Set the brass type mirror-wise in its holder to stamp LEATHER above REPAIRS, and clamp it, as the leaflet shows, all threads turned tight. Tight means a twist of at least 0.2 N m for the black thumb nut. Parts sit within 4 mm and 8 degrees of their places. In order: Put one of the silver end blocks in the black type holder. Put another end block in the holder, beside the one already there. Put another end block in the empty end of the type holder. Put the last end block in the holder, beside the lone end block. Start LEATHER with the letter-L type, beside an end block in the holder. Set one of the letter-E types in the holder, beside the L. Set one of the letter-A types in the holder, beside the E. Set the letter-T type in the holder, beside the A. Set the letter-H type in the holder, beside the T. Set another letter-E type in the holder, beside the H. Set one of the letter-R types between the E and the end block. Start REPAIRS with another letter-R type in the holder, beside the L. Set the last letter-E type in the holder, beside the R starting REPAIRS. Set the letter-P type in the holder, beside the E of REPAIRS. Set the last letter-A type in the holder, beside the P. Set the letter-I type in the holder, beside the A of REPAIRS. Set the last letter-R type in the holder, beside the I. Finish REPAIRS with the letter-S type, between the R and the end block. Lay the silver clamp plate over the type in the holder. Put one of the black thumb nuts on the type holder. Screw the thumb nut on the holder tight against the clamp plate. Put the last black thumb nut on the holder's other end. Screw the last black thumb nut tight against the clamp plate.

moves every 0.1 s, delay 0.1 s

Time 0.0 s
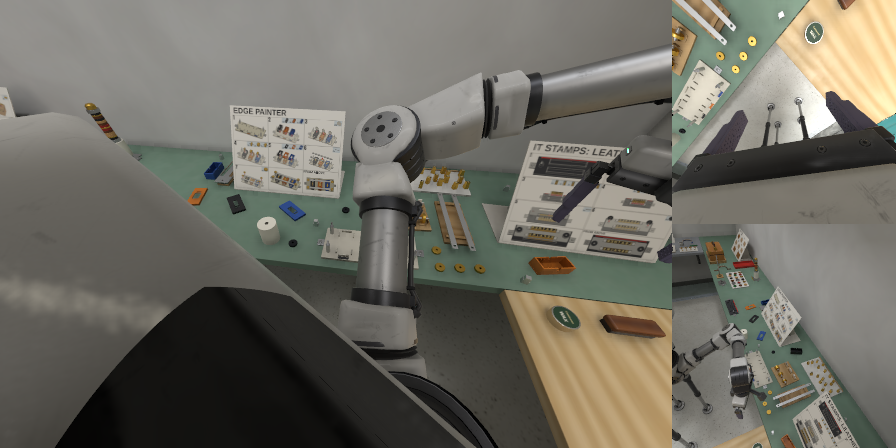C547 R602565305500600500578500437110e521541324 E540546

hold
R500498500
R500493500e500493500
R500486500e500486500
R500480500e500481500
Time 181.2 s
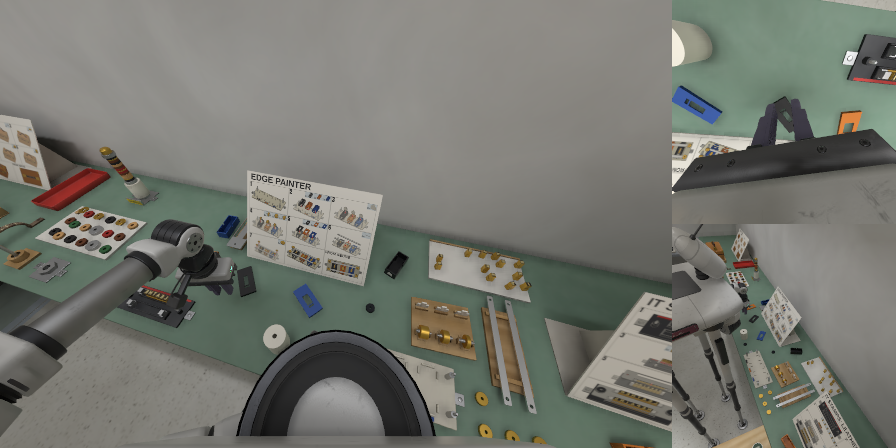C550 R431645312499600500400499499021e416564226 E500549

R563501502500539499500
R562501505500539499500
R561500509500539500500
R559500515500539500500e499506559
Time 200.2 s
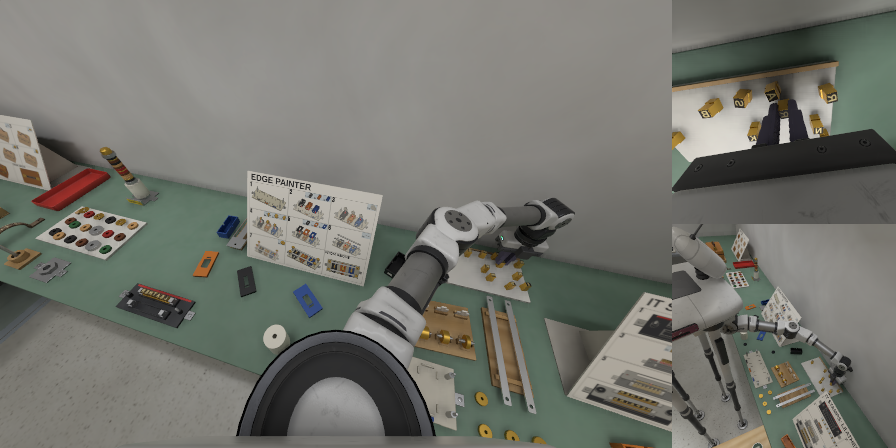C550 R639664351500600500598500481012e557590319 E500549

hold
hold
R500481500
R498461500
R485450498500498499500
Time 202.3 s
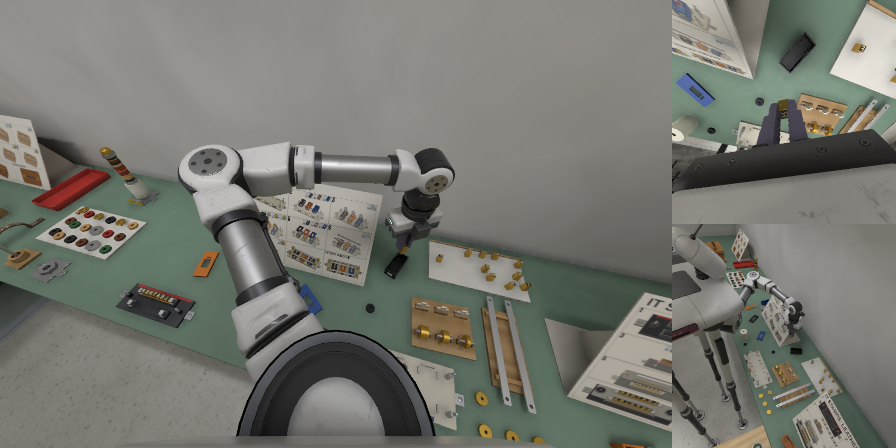C550 R541621334501600501595499532012e455559321 E500549

R434500491499488500500
R434500490500488500500
R434500490500488500500
R434500491499488500500
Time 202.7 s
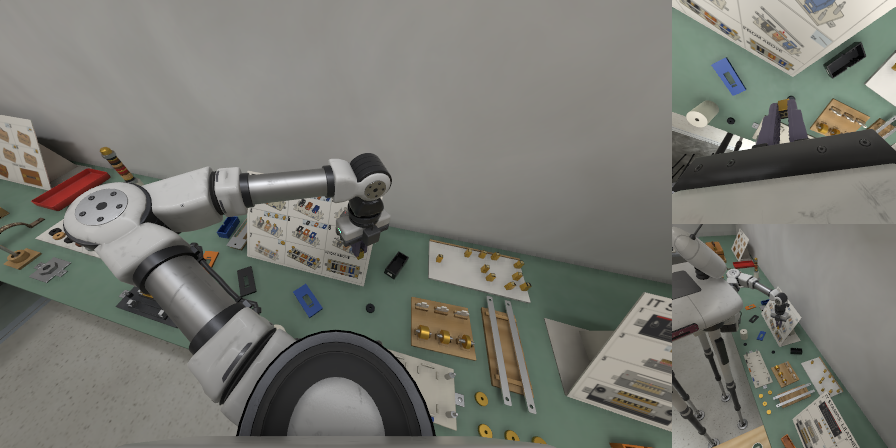C550 R513621329501600501588499548012e432560299 E500549

R434500491499488501500
R435500490500488501500
R435500490500488500500
R434500491500488500500
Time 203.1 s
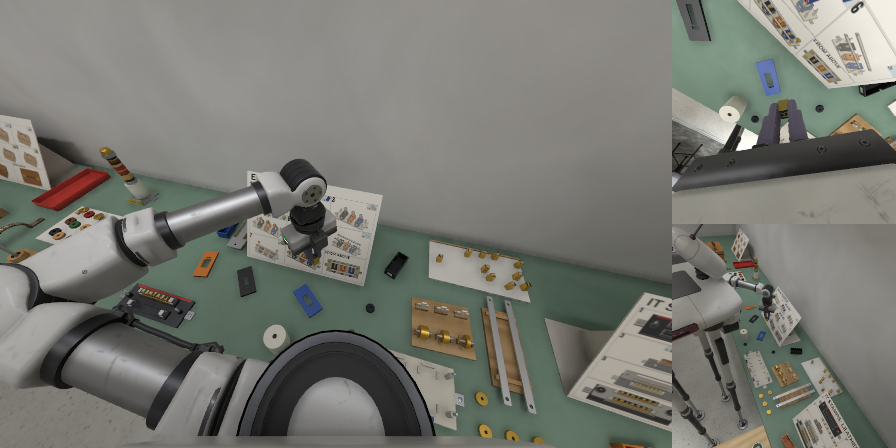C550 R484621324501600500577499563012e417563269 E500549

R434501491500488501500
R434502491500489501500
R434503491500489501500
R434506491500489500500
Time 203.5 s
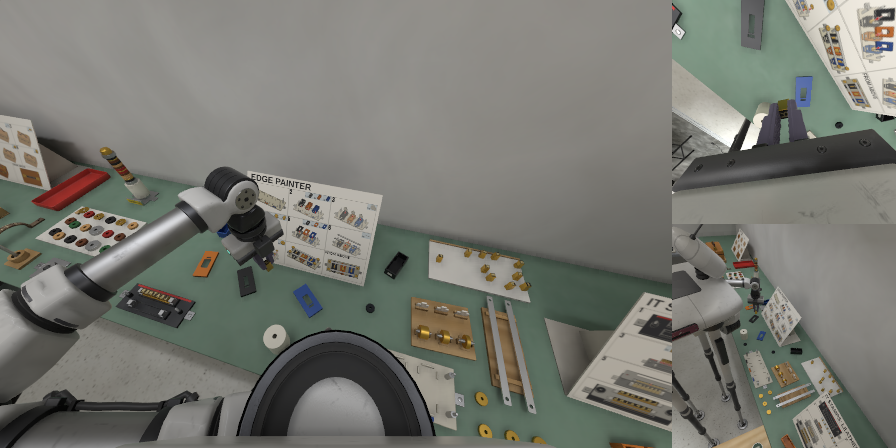C550 R456622320501600500565499576012e414567242 E500549

R435508490500489500500
R435509490500489501500
R435511491500490501500
R436513491500491501500
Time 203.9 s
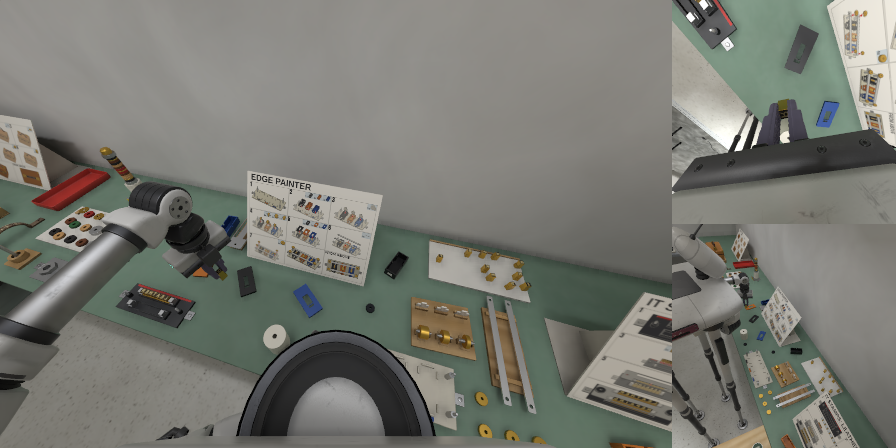C550 R427626315501600500552499586012e415570226 E500549

R436515491500491501500
R436516492500491501500
R437518492500491501500
R438521492500492501500
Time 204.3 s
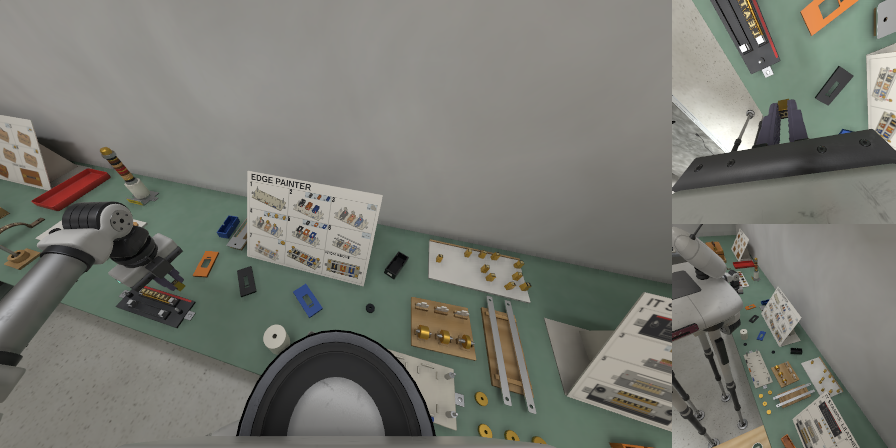C550 R399632310501600500540500592012e416574222 E500549

R440526492500493500500
R450534494500493500500
R463542496500494501500
R480541498500496502500
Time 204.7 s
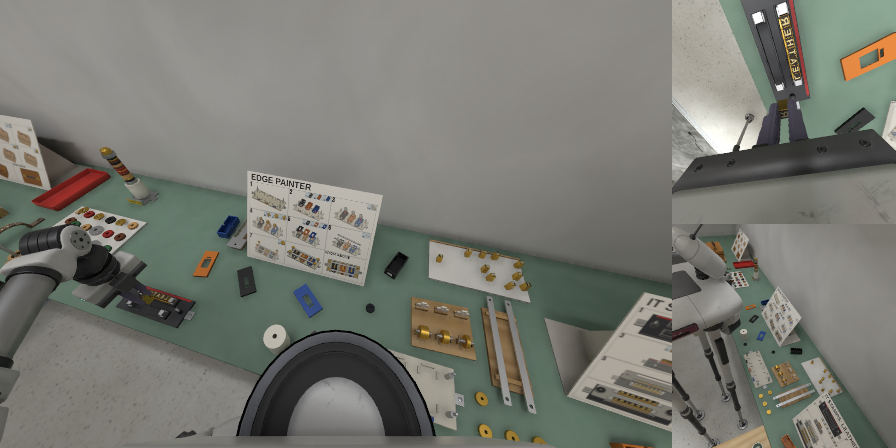C550 R376645306502600500529500596012e415580225 E500549

R493534501500497501500
R499519502
hold
R501500501
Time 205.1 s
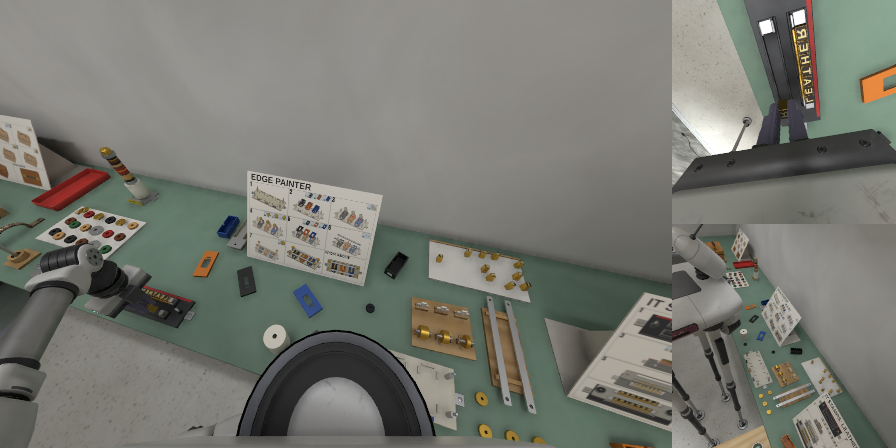C550 R373657305501600500526500597012e415587227 E500549

hold
hold
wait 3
R500507500
R499514500
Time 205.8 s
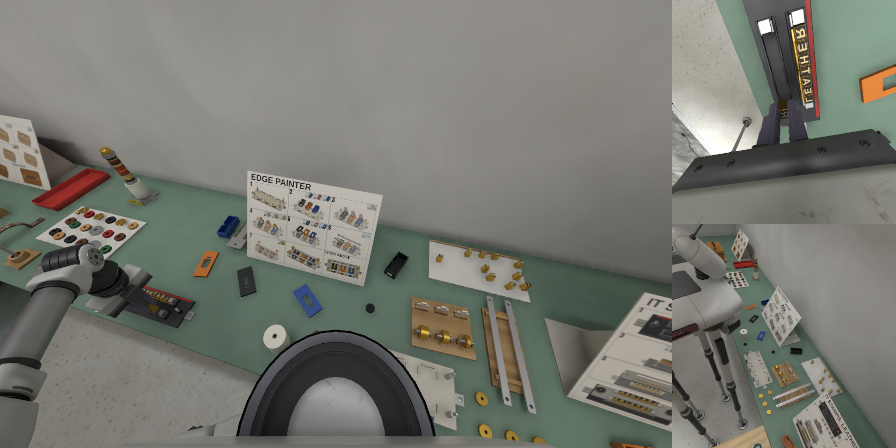C550 R373657306500600500526500597012e415587227 E500549

R499515500
R500512500e501510500
R501509500
R500506500
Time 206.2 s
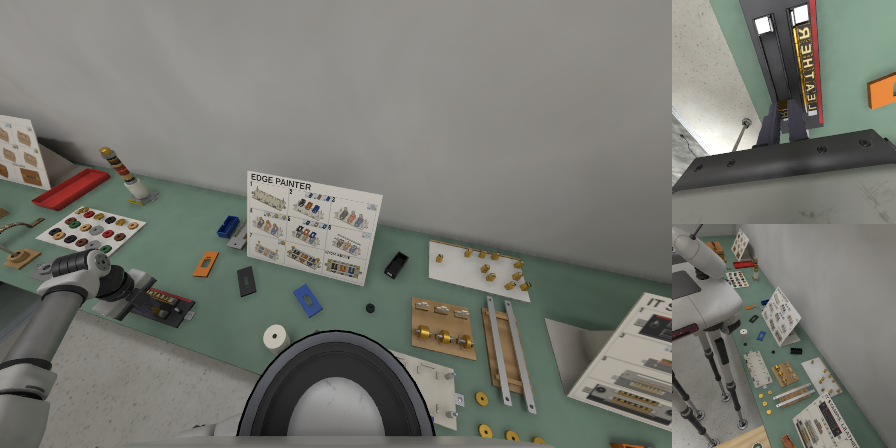C550 R373662306500600500526500597012e415590228 E500549

R500504500
R500504500
R501503500
R503502499
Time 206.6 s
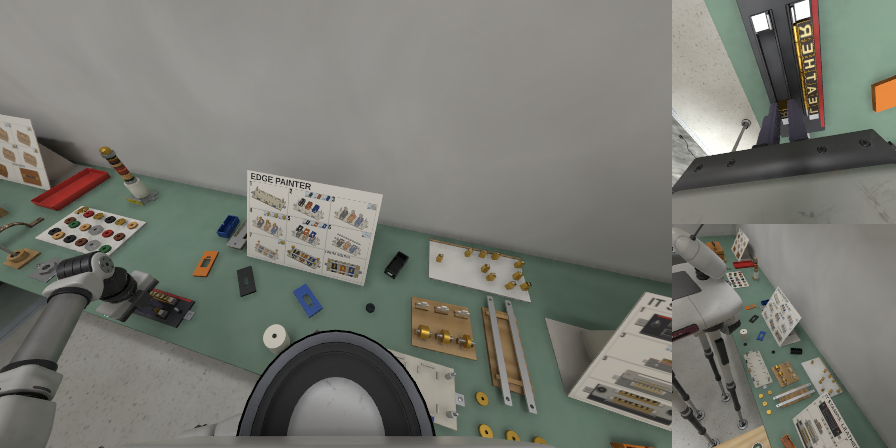C550 R373665306500600500526500597012e415591228 E500549

hold
R501503500500500500500
hold
hold
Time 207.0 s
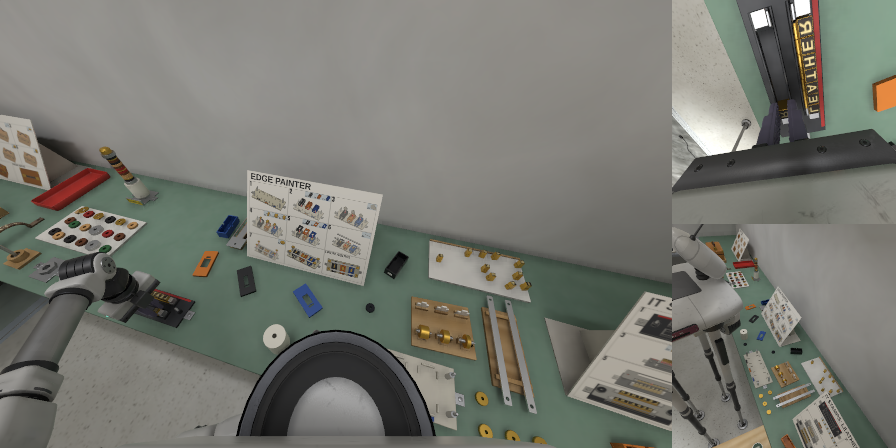C550 R373665306500600500526500597012e415591228 E500549

R501503500500500500510
R501503500500500500509
hold
hold
hold
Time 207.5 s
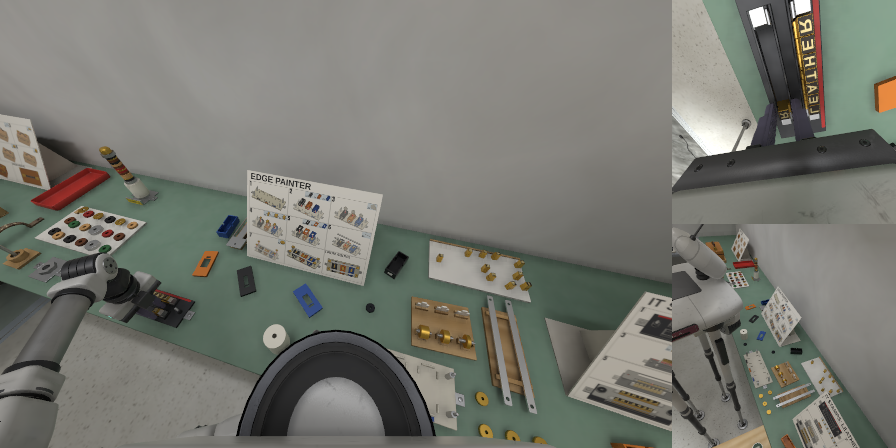C550 R373665305500600500526500597022e416591228 E500549

hold
hold
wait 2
R500481500500501500500
R502462500500502500500
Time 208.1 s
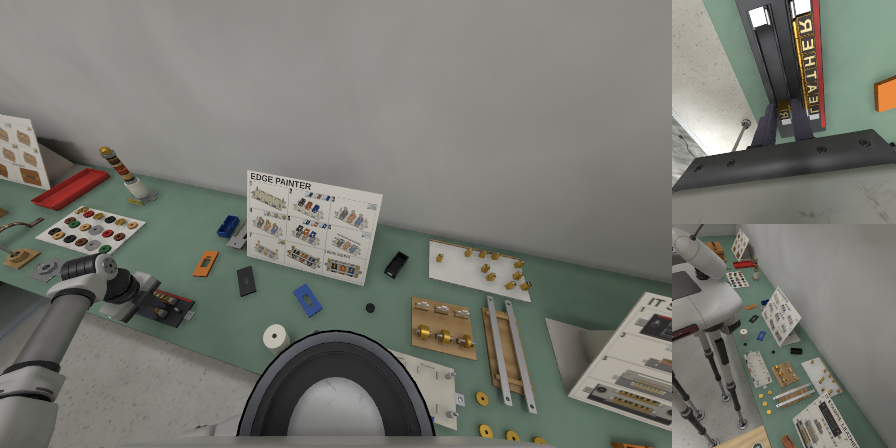C550 R374665305500600500526500597021e416591228 E500549

R515453502500504500500
R531453504500505500500
R545460506500506500500
R554468507500507499500
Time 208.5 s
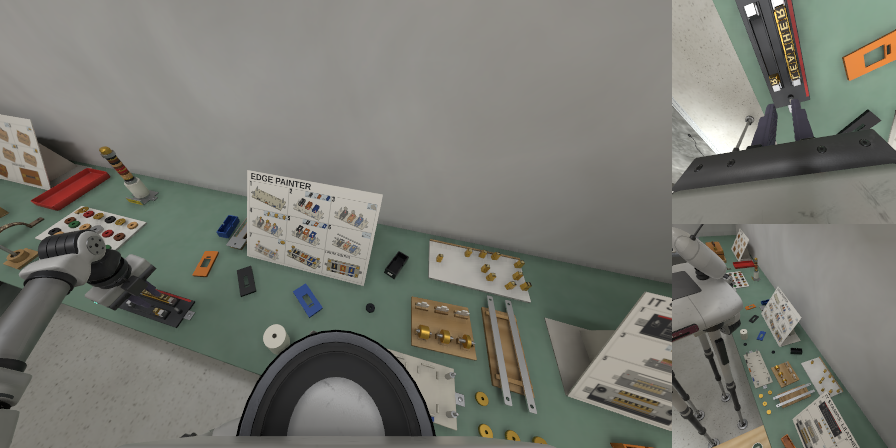C550 R383645307499600500532500595021e416581224 E500549

R559475508500508499500e502491493
R561479508500508500500
R563481508500509499500
R563483508500510499500
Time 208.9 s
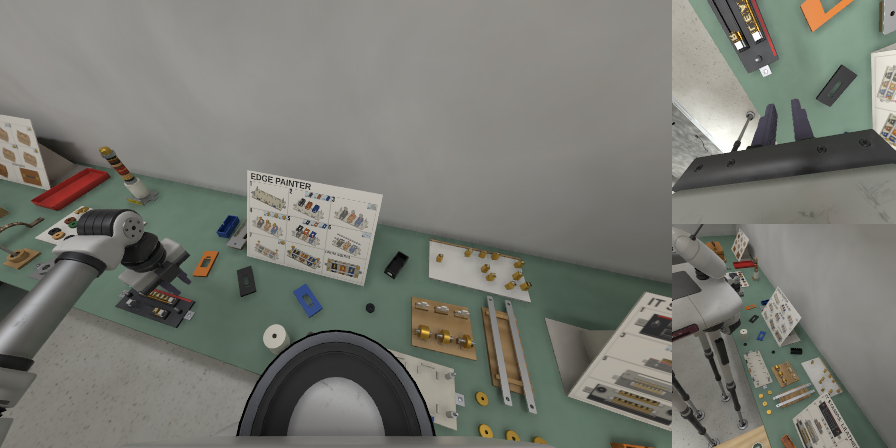C550 R408634311499600500543500590021e417576221 E500549

R564485508500510499500
R564487509500510499500
R565489509499510499500
R565491509500511499500
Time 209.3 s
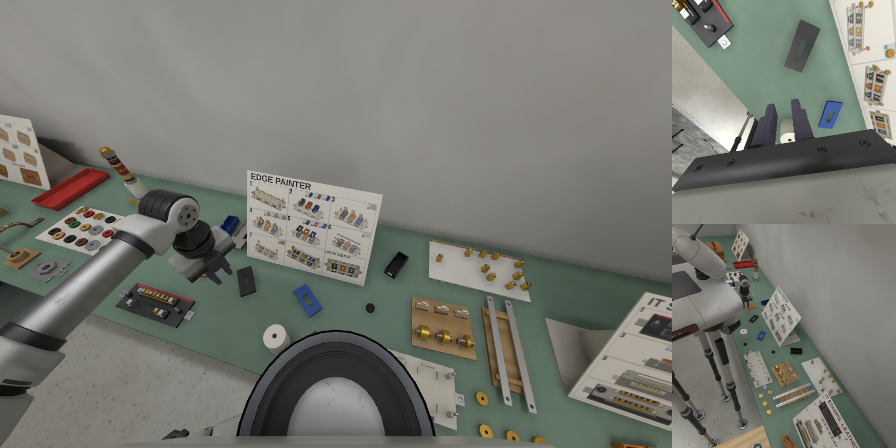C550 R436627315499600500556500583021e416571226 E500549

R565494509500511499500
R565496509500511499500
R566498508500512499500
R566500508500512499500
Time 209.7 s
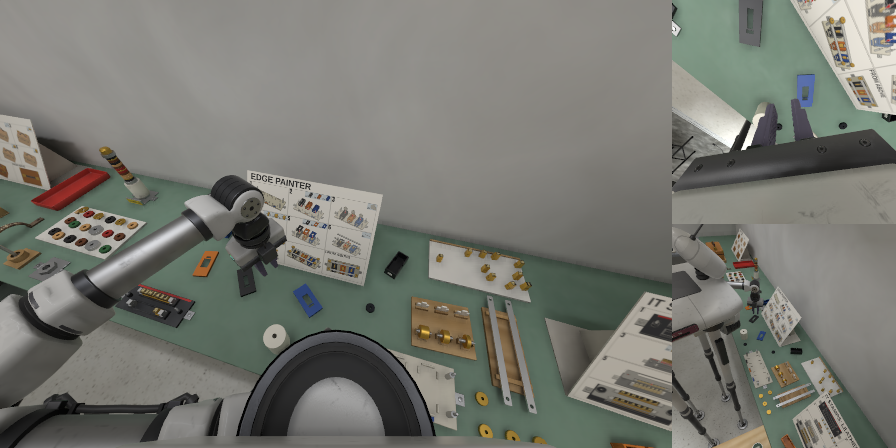C550 R464625319500600500569500572021e414567242 E500549

R565500509500512499500
R565500509500512499500
R565500509500512499500
R565500508500512500500
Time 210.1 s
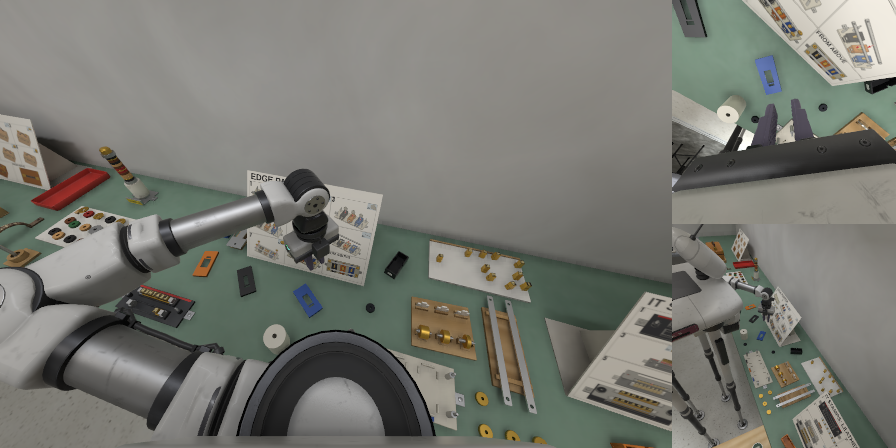C550 R492625323500600500581500558021e417564269 E500549

R565500508500512500500
R565500509500511499500
R565500509500511499500
R565500508500512499500
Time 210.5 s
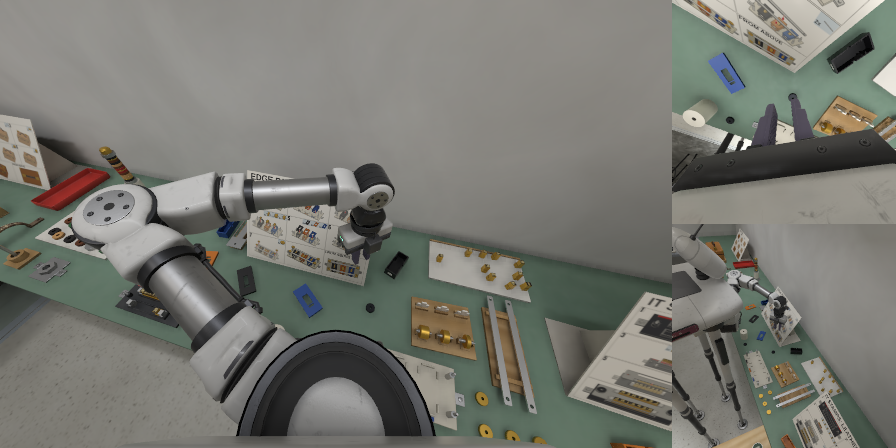C550 R521625327499600500590501543021e432561300 E500549

R565501508500512499500
R564502509500511499500e558505543
R564504509500511499500
R564506509501511499500
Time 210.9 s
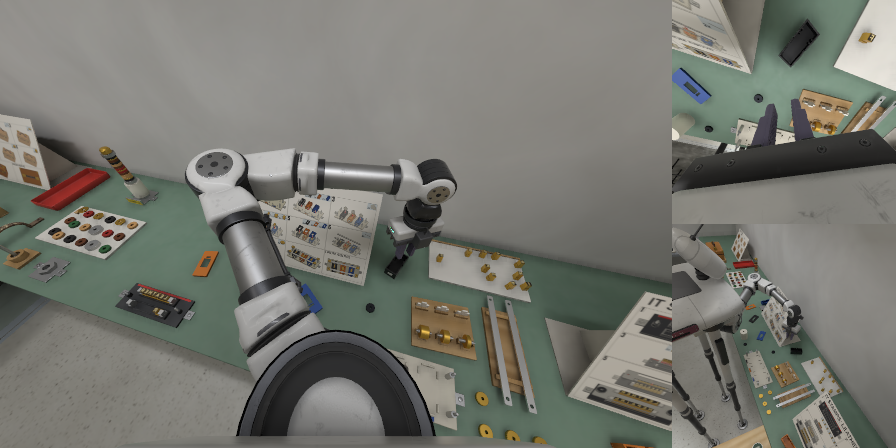C550 R549625331500600499596500527021e456561322 E500549

R564507509501511499500
R564508509500510500500
R563510509500509500500
R563512509501509499500
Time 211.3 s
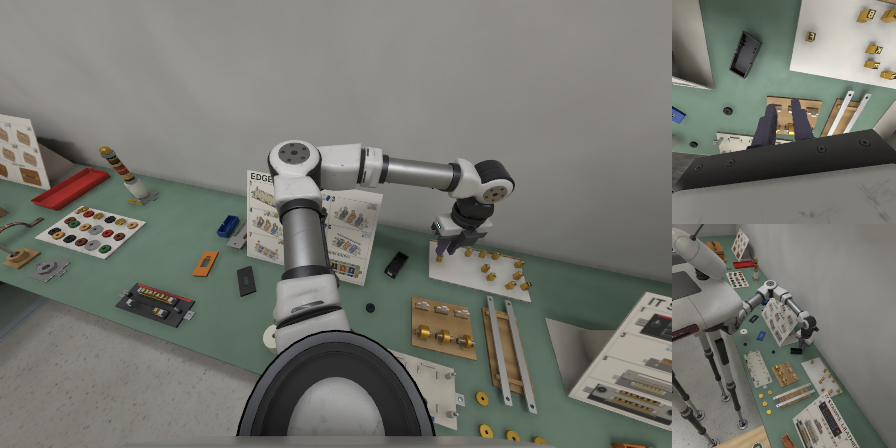C550 R577628335499600499599501511021e484563334 E500549

R563514509501509499500
R563515509500509499500
R562518510500508499500
R559522510501507499500
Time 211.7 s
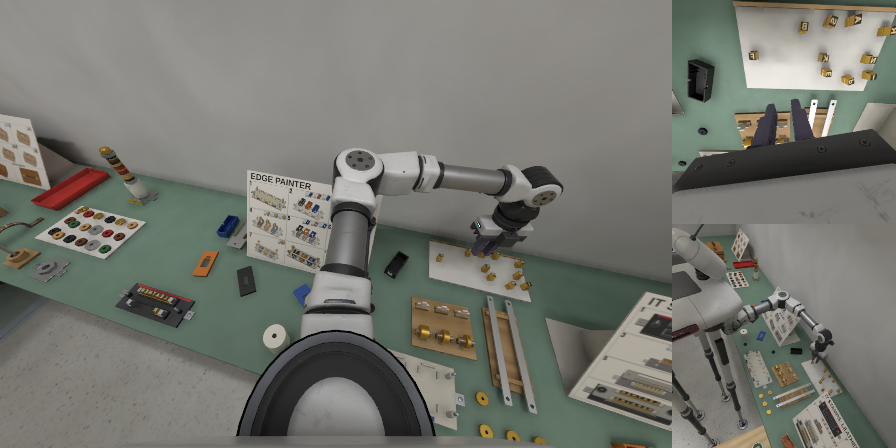C550 R605634339500600499600500498021e512568336 E500549

R553529509501507499500
R543535507501506499500
R524536505501504500500
R507532504501503500500
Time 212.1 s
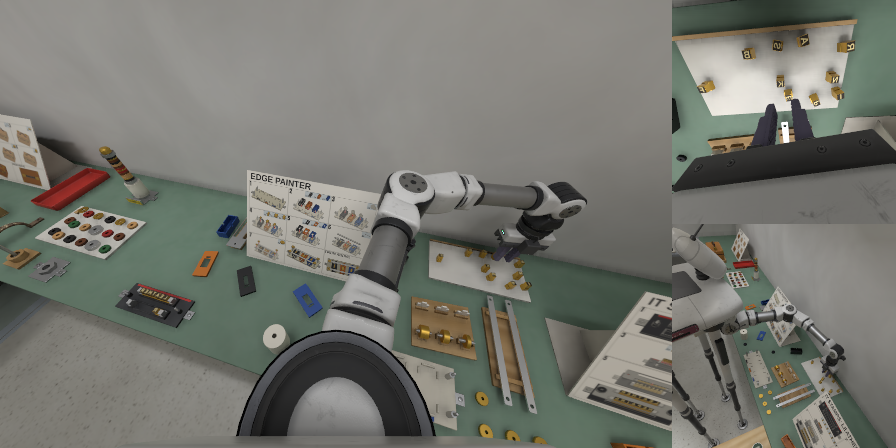C550 R626647342500600499599500488021e536577331 E500549

R499519503
hold
R499501501500500499500
hold
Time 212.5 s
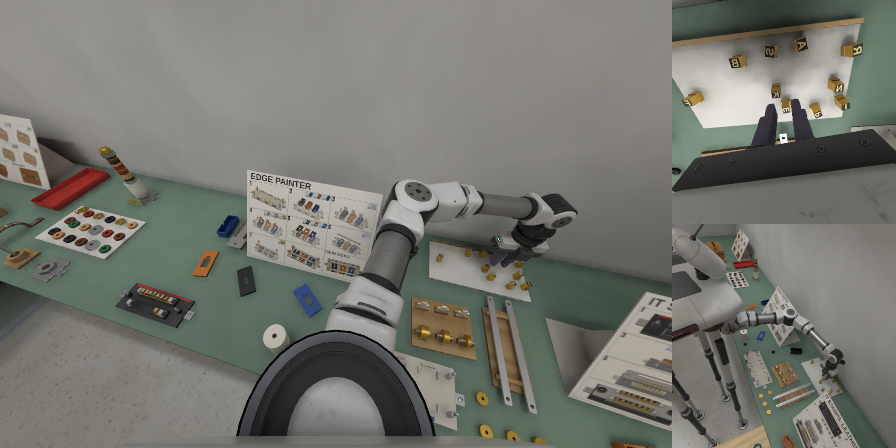C550 R627654343500600500599500486021e539581330 E500549

hold
hold
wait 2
R498508488
R496515478500501500500
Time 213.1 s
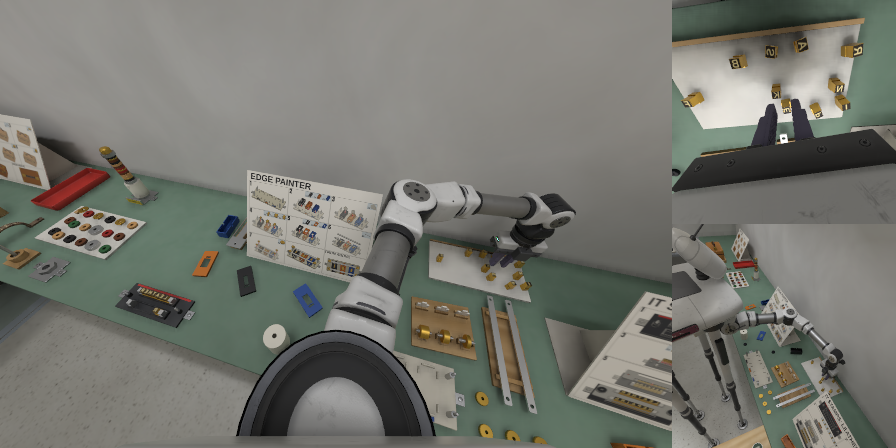C550 R626654343500600500599500486021e538582330 E500549

R497516483
R499512494
R500511499
R500511500
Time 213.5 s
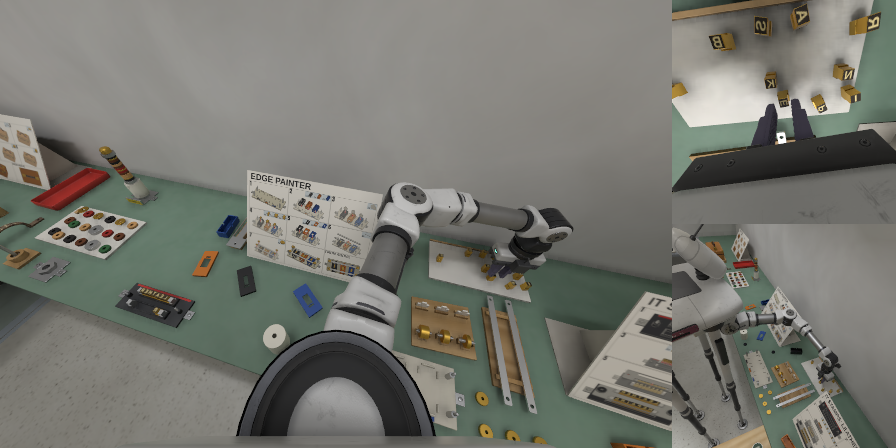C550 R625660337500600500599500485021e537584331 E500549

R500508500
R500504501
hold
R500501500
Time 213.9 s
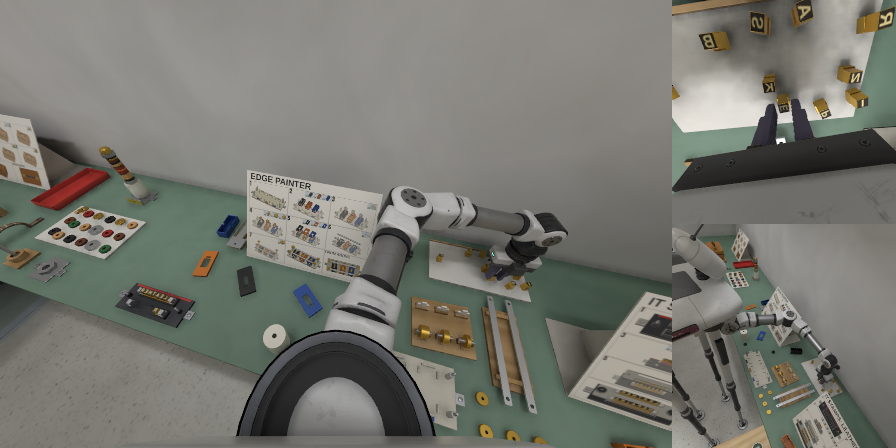C550 R625663337500600500599500485021e537586330 E500549

R500500500500500500479
R500500500
hold
hold
hold
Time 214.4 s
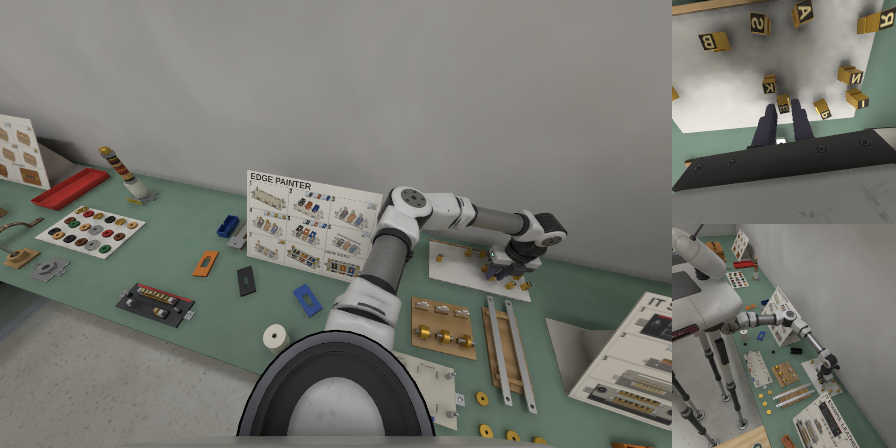C550 R625664337500600500599500485016e537586330 E500549

hold
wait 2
R499481500500499500500
R495464499500497500500
R476460497500491500500
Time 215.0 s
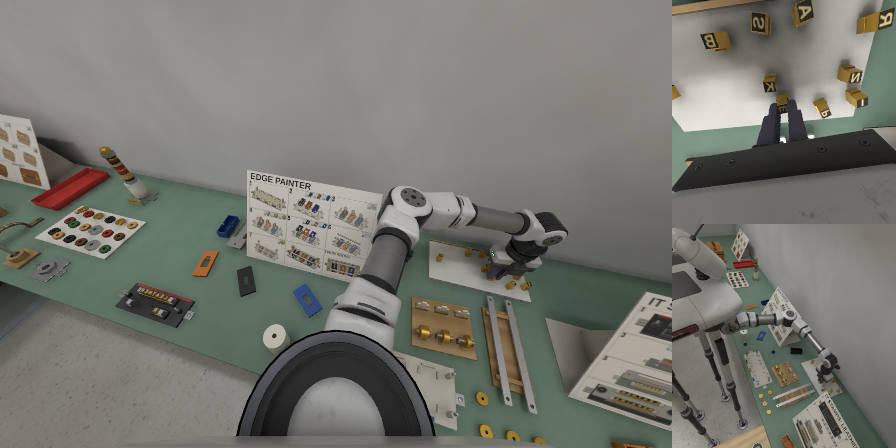C550 R625661336500600500599500486012e537584331 E500549

R454468496500484500500
R440477495499479500500
R436485494499476501500
R435490493499474501500
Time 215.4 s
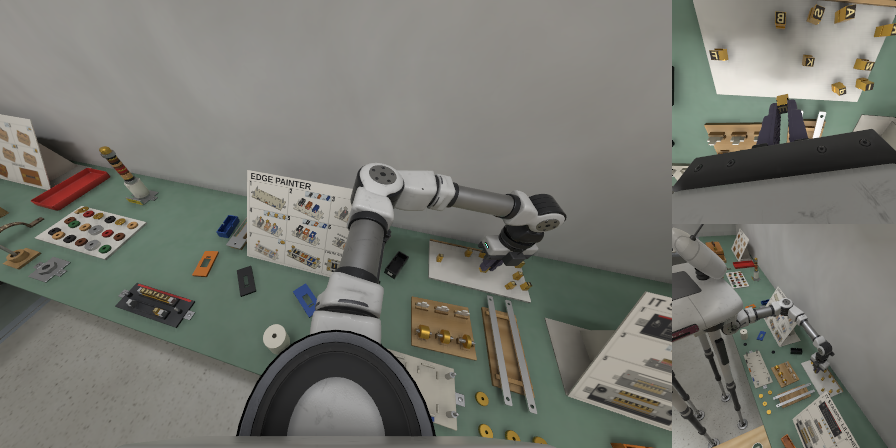C550 R608646335501600501600499507012e519575336 E500549

R434493493499472501500
R433494493499470501500
R434495493499468500500
R434496493499466500500
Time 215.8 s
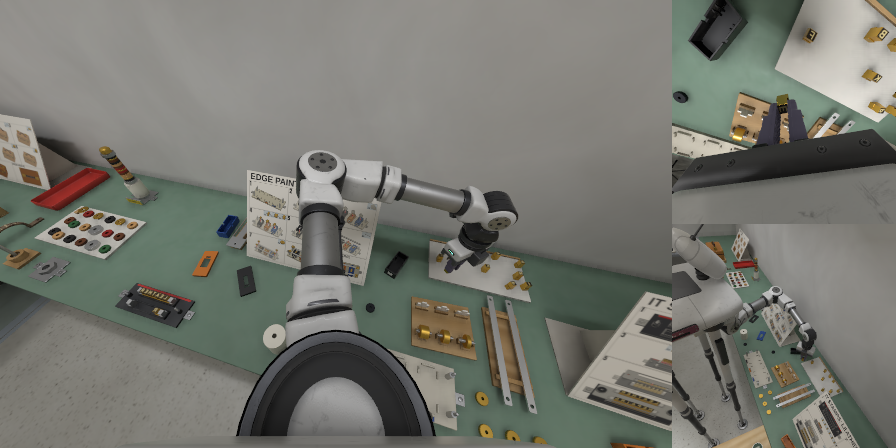C550 R580643331500600501588499547012e491569336 E500549

R434496493499465501500
R434497494499464501500
R434498494499463500500
R433499493500462500500e435495458
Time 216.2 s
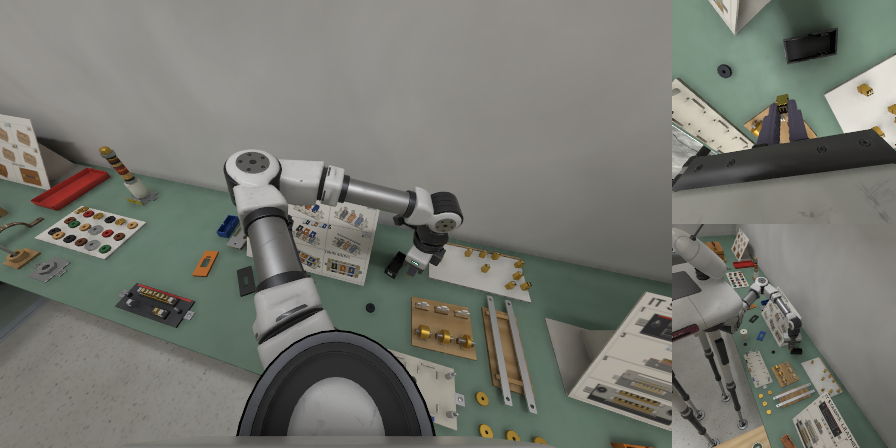C550 R551641328500600500553500585012e463564327 E500549

R433499493500461500500
R435500494499461500500
R436500494499461501500
R436500494499460501500
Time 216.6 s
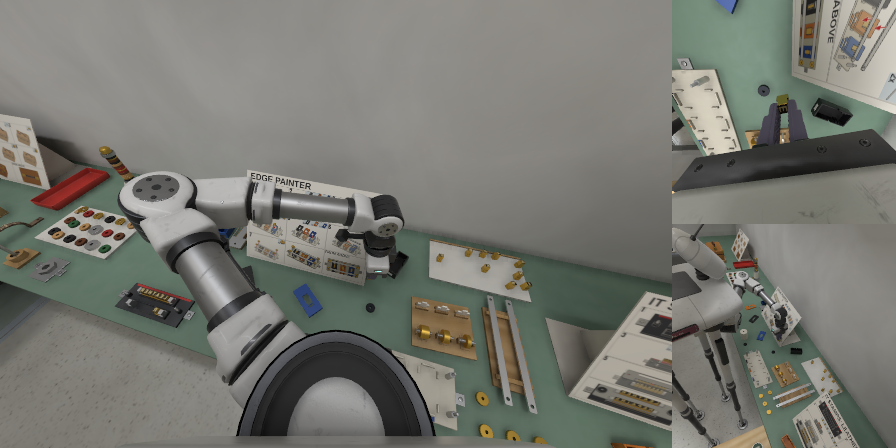C550 R522641325501600500497500600012e436562305 E500549

R436500494500460500500
R436500494500461500500
R437500494500461501500
R437500494499461501500
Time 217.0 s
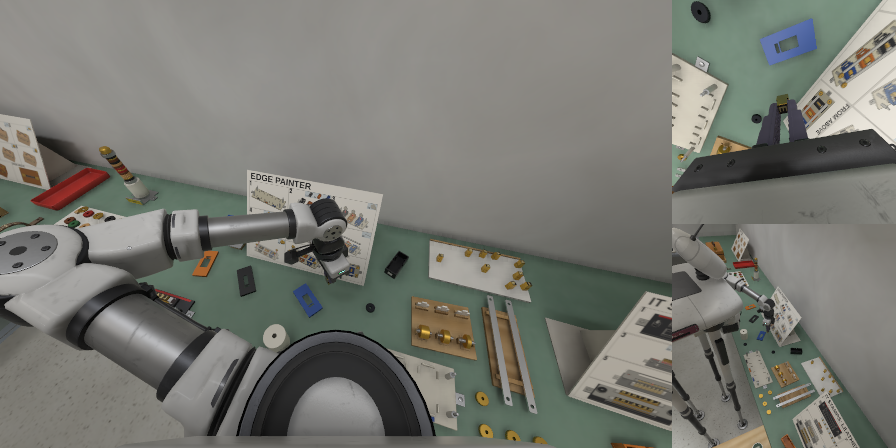C550 R494641321501600500441500580012e420559275 E500549

R436500494499461500500
R435500494500461500500
R435500493500462501500
R435501493500462501500
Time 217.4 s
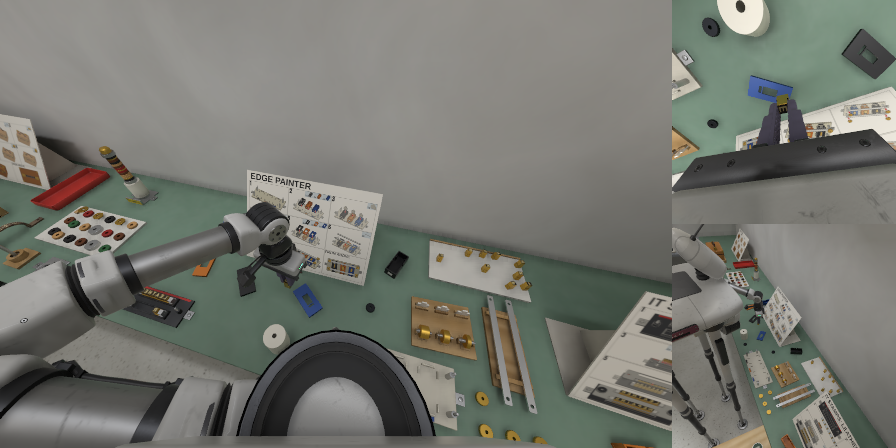C550 R466641318501600500406501533012e416557248 E500549

R435502494500463500500e503503463
R435503494500464500500e503505470
R434504494500465501500e503503477
R434504494500466501500
